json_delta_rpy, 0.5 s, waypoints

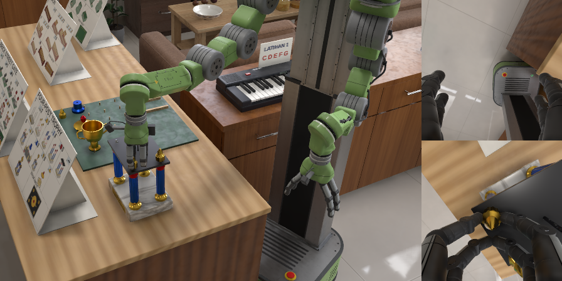R 659 -199 974, -1 0 -100, -77 -64 1, 21, tips 18 -18 146, 18 18 146, -18 6 142, -18 -6 142. L 384 252 908, 0 0 -100, 0 -100 0, 126, tips 18 74 147, 18 -74 147, -18 -74 147, -18 74 147. Base. Camera 1532 731 1956, -65 -49 -58, -63 78 4

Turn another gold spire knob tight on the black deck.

{"right": {"position": {"x": 19.9, "y": 3.2, "z": -0.1}, "rotation": {"roll": 0.1, "pitch": -0.2, "yaw": -67.1}, "grip": 0.05, "thumb": {"thumb_x": 0.0, "thumb_y": 13.0, "thumb_z": -4.9}, "index": {"index_x": 0.0, "index_y": -20.2, "index_z": -8.1}, "middle": {"middle_x": 0.0, "middle_y": -7.1, "middle_z": -3.4}, "ring": {"ring_x": 0.0, "ring_y": 7.5, "ring_z": -3.4}}, "left": {"position": {"x": -0.1, "y": 0.1, "z": -0.1}}, "base": {"forward": -0.6, "left": 0.1, "turn_left": 0.0}}
